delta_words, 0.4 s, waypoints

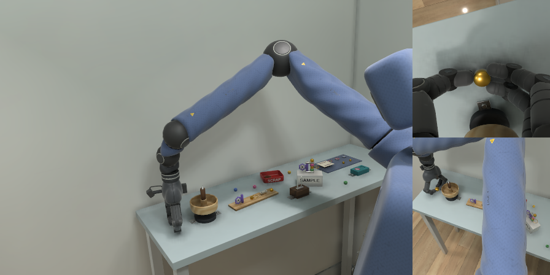R -159 653 1059, -1 100 0, -20 0 98, 18, tips 0 -22 159, 15 17 160, -15 19 160. Camera 1505, -3 30 95, 100 8 0

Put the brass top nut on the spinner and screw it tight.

R up 3 close 17t500507496i500497497m500494497
